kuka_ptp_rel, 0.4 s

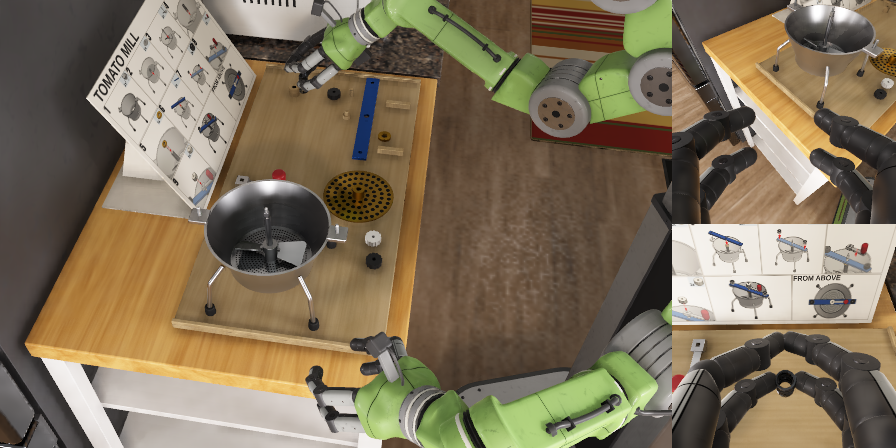R joints 45 -37 73 73 42 -78 85, 491 -492 164, 70 -25 -67, -33 -94 0, 0, tips 18 -5 146, 18 6 145, -18 15 146, -18 -13 146. L joints 23 -13 55 77 103 -129 73, 535 167 222, 38 -72 -58, -88 -47 0, 44, tips 18 30 146, 18 -30 146, -18 -30 146, -18 30 146. Torso joints 836. Base. Camera 629 595 1003, -12 -64 -76, -98 19 0

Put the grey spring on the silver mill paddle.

R: PTP_REL {A1 -13.42, A2 4.35, A3 4.51, A4 -3.53, A5 -4.42, A6 -4.34, A7 9.73}
R: GRIP(0.3)
L: PTP_REL {A1 0.04, A2 -0.05, A3 0.03, A4 0.03, A5 0.06, A6 -0.04, A7 0.01}
L: GRIP(44.5)
